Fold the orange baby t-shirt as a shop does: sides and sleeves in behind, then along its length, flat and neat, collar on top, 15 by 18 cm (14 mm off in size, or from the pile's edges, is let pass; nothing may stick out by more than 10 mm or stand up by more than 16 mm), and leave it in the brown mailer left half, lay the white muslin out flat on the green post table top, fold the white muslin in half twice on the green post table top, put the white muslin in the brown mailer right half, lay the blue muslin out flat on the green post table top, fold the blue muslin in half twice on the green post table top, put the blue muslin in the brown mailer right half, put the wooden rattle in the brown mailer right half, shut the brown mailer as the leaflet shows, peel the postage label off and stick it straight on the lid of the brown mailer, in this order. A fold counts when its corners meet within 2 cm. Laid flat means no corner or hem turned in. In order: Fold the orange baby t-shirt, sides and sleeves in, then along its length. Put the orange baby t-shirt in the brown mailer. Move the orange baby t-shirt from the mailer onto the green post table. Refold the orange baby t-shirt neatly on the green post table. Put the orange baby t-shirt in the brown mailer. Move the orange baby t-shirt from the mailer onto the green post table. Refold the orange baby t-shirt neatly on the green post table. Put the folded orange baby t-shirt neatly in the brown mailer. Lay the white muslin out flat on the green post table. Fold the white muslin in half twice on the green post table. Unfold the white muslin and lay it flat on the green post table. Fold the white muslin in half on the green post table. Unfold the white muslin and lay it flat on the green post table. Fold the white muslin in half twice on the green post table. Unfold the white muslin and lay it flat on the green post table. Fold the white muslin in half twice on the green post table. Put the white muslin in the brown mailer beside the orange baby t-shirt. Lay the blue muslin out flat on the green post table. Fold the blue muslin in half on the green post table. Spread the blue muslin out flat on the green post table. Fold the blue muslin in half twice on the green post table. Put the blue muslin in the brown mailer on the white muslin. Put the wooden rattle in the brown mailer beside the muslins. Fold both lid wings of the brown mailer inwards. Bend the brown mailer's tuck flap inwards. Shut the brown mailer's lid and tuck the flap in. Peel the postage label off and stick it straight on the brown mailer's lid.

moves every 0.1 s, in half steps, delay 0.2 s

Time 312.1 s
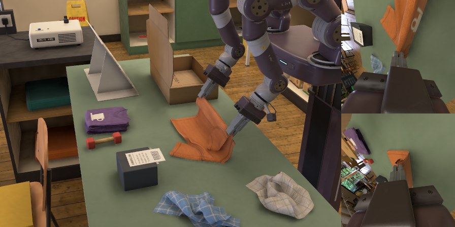C528 R534686630444579475577560519003e546576636 L553686558440579489576561524003e565577561

R539542513505500485500 L539544511503500485500
R539540511504500487500 L541542511503502485500
R536538509504500489500 L536538509502502489500
R532534510504500491500 L532532508502500491500
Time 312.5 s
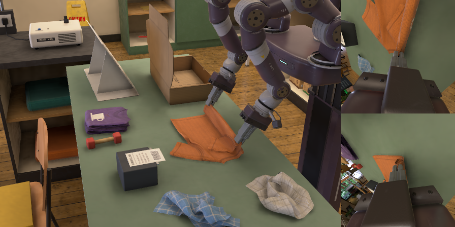C528 R542696632453585477583551521003e545584635 L561696561449585492582552525003e563585562

R526526509503500493500 L526526507503500493500
R520518506501500496500 L522518506501500496500
R511510502 L513508504
L504502501500500498500
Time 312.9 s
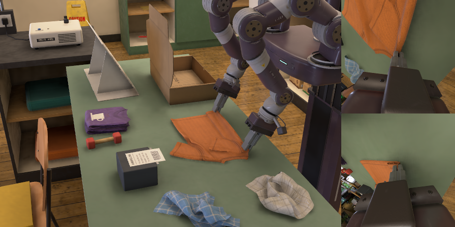C528 R548703634458588479586546522003e546591634 L567703562454588494585546526003e563592563

hold
R502498502
R502498502500500498515 L504498499500500500515e508494500
R509494502501500496500 L509494502502500498500
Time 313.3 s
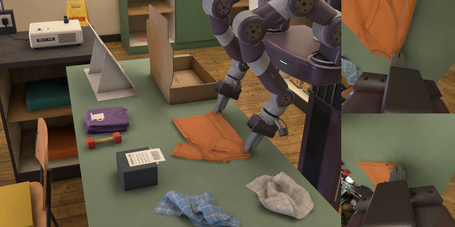C528 R549704634459589479586545522003e546591634 L568704562455589493585546526003e563592563

R515492505503498495500 L515492505501500494500
R519492505505498493500 L519492505502500489500
R519494505506500489500 L520494506502500487500
R517492505506500487500 L515492505502500487500
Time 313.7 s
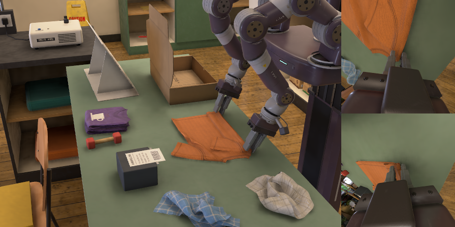C528 R551703635462590481587542524018e546589633 L570703563458590494587543526018e564589563

R513490506504500487500 L513490504502500487500
R509486502504500489503 L511486502502500489503
R506480501505500493504 L507480503502500491504
R506476501505500493500 L504476501500500492500
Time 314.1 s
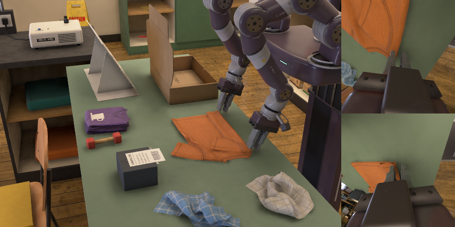C528 R554701636470594484591533525019e546584633 L573701564466594495590534526018e564584564

R506478501503500493500 L504478501500500492500
R502486502 L502486502
hold
R500498500
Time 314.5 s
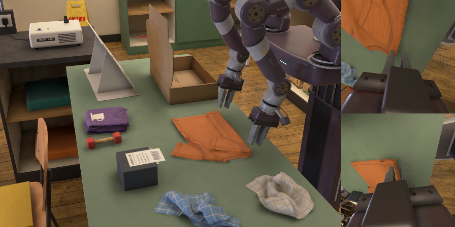C528 R555697636475596486593528526022e547578633 L574697564472596496592528527022e564578564

hold
R500496500 L500496500
R496486499502500498500 L496486499500500498500
R491474498503500495505 L489474498501500494505
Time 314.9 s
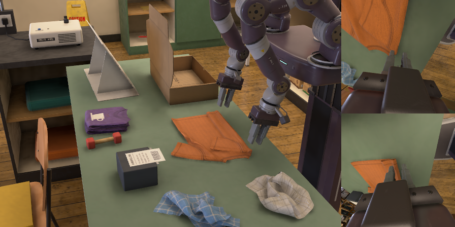C528 R555697636475596486593528526022e547577633 L574697564472596496592528527022e565578564

R485462495505500493500 L483462497500500492500
R478450494504500491504 L478450494500500490505
R474442493506500489500 L474444493502500489500
R470440491506500489503 L470442491502500487503
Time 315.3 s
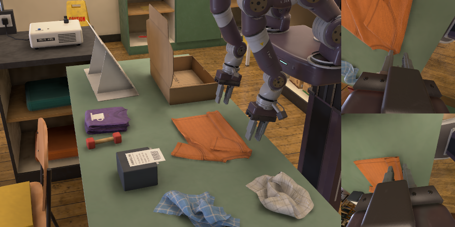C528 R552690635479597489594523526031e548565634 L571690563477597496594523527031e567565564

R466446490506500489500 L464444491502500487500
R459452489506500491500 L459450489502500487500
R453456487506500491500 L453456487502500489500
R448460483504500491500 L448462485502498489500
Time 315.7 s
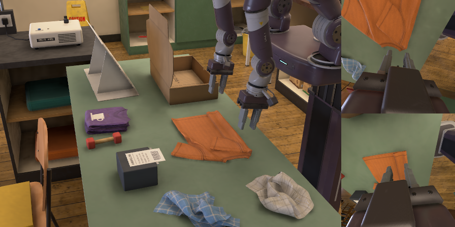C528 R545678633487599493595514527034e553550638 L564677561485599498595515527034e573550563

R457470486503500493500 L455470486
R466480492503500495500 L468480494501500496500
R475484495501500496500 L475484495501500496500
R476484492499500496500 L476486492499500496500
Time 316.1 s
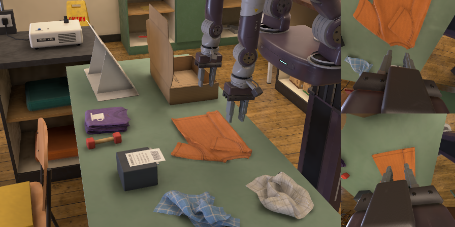C528 R534670630493600497596508528034e553545639 L554670558492600499596508528034e575545562

R470482491501500496500 L470482489499500496500
R461478489503500495500 L461476489501500494500
R459476487503500495500 L459476489501500494500
R468480490503500495500 L466480490501500496500
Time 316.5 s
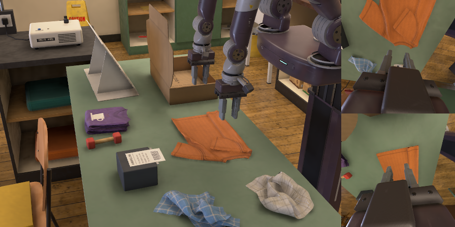C528 R528666628497600498596504528034e552544639 L547666556496600499596504528034e574544561

R481486495 L478486494500500498500
R493492497 L494492499500500498500
R500496500
hold
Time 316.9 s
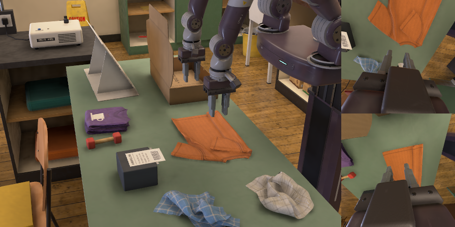C528 R521663627500600500596501528034e552544639 L540662555499600499596501528034e574544561

L502500500
hold
hold
R502500502 L502500500
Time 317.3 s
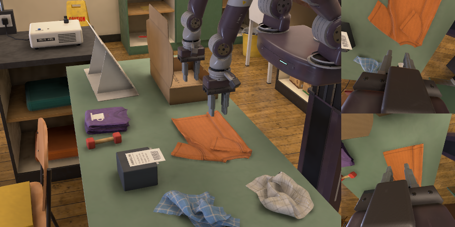C528 R521663627499600500596501528034e552544639 L540662555500600500596500528034e573545561

hold
R502500500
hold
hold
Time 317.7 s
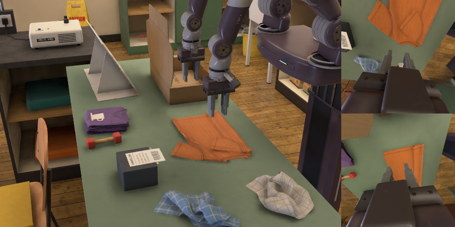C528 R521663626499600500596501528034e552544639 L540663554500600500596500528034e573545561

R498506498 L491508504
R491516498 L477516506
R485524495 L461524509
R480528492 L450530514
R476532490 L444534517
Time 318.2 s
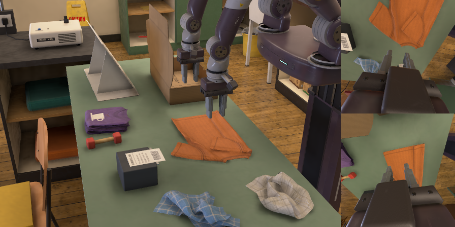C528 R519666626499600500596501528034e549547638 L536665555500600500596500528034e569549561

R476536490 L438536518
R476538490 L438538518
R476538490 L442540515
R478540490 L446544514
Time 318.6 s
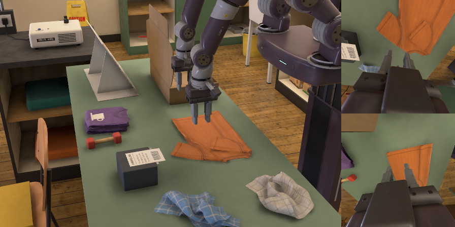C528 R514674624500600500596500528034e543556636 L523673559501600500596500528034e561561564

R480546492 L451548511
R485552495 L461554507
R487556496 L466558504
R489558498 L474558503
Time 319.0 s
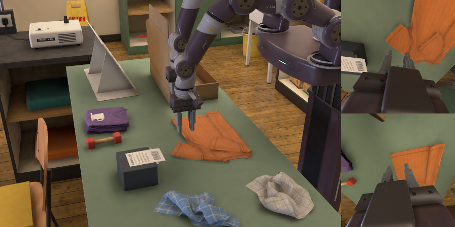C528 R508684622500600500596500528034e538566634 L511684562501600500596499528034e555576565

R492554500 L480556504
R496544499 L484546503
R498532498 L490532502
R500516500 L496516501
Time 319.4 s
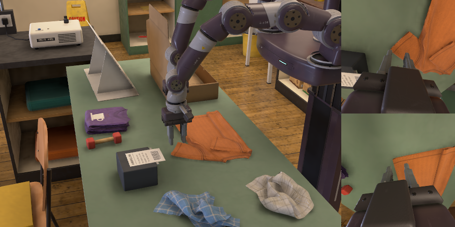C528 R506697621500600500596500528034e535578633 L505697562501600500596499528034e552590566

L500504500
R502498500
hold
hold
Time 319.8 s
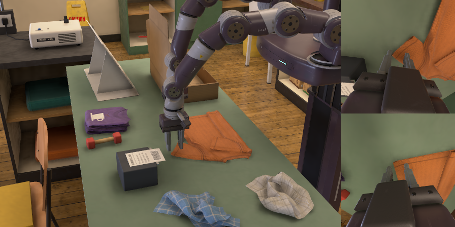C528 R505700621499600500596501528034e534580633 L504700562500600500596500528034e552592566

hold
hold
L502496500
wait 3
R500508502 L502506500
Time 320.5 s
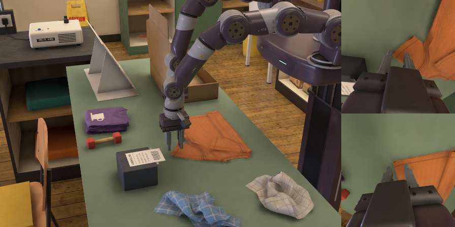C528 R505700621499600500596501528034e534580633 L504700562500600500596500528034e552592566

R500518502 L502516498
R500520500 L501518496
R502518500 L501516496
R502510500 L502510498
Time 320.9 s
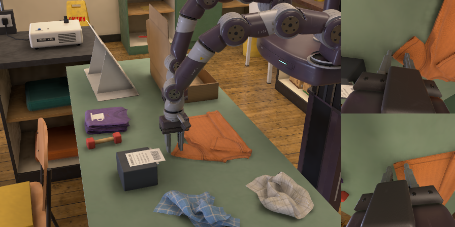C528 R505704621499600500596501528034e534583633 L504703562500600500596500528034e552595565

hold
hold
hold
R502498502
hold
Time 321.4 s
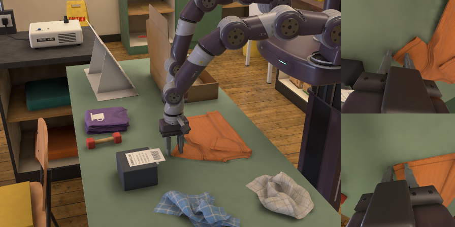C528 R505705621499600500596501528034e533585632 L504705561500600500596500528034e552597565

hold
hold
R502496502
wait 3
R502500500
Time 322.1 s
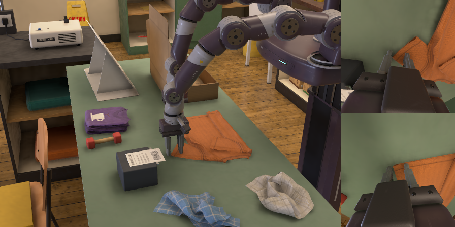C528 R505705621499600500596501528034e533584633 L504705561500600500596500528034e552597565

R502502500 L502500500
R502502500 L502502500
R502502500 L502504500
R502502500 L502504500
R502502500
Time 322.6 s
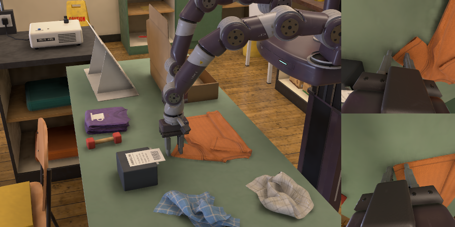C528 R505706621499600500596501528034e533585633 L504705561500600500596500528034e552598565

R502504500
hold
R502502502500500500497 L502504502500500502497
hold
R502502500500500500497 L504504501500500500496
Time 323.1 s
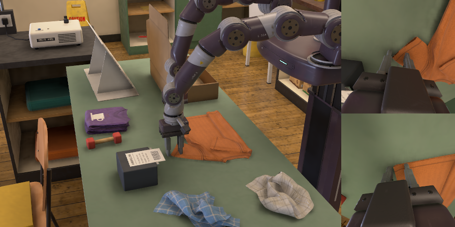C528 R505706621499600500596501528034e533586633 L504705561500600500596500528034e552598565

hold
R502502502 L504504501
hold
hold
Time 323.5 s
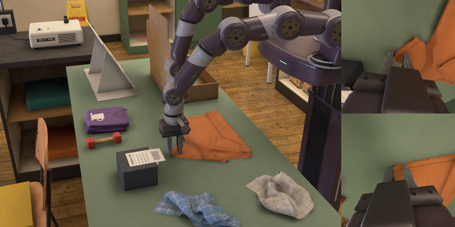C528 R506706621500600500596500528028e533586632 L504705561500600500596500528028e552598565

hold
L504502501
R502504500
L504504499
R502502502
hold
R502502500
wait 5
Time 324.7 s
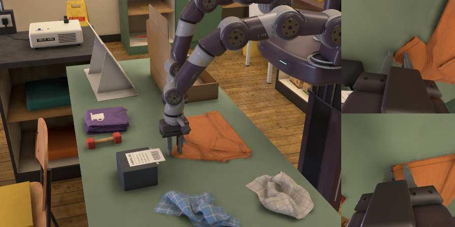C528 R506706621500600500596500528028e533586632 L504705561500600500596500528028e552598565

hold
hold
hold
R502504500
hold
R502502500
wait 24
L504504501
hold
hold
R502504502498500500495 L504504501500500500496
R504502501 L506504501
hold
hold
hold
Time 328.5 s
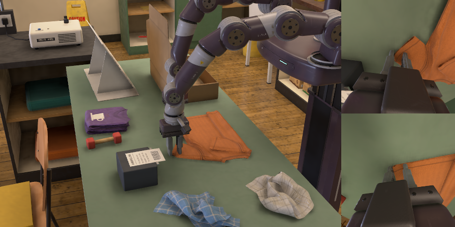C528 R506706621500600499596500528028e533585633 L504705561500600500596500528024e552597565

hold
R502504500
hold
R502502502500500500496 L504504501500500500496
L506504501
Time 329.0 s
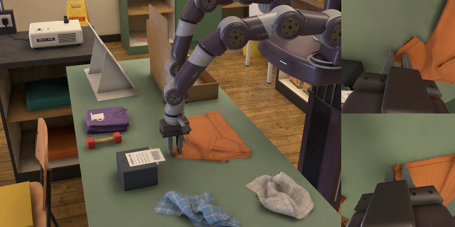C528 R506706621500600500596500528023e533585633 L504705562500600500596500528023e552597565

hold
hold
R504502501500500502496 L504502501500500500496
hold
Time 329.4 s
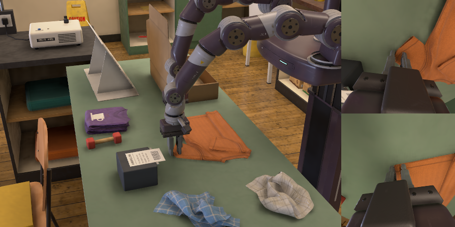C528 R506706621500600500596500528020e533585633 L504705562500600500596500528019e552597565

L504504499
hold
R504504501500500500496 L504504501500500500496
hold
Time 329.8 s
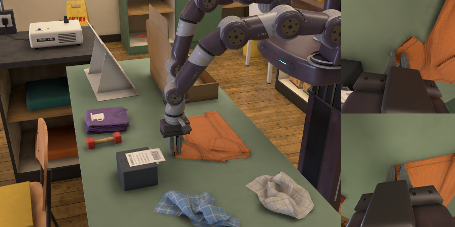C528 R506706622499600500596501528016e533585632 L504705562500600500596500528015e552597565

L504502501
R504502501 L504504501
R504502501500500500497 L504504501500500500497
R504504501
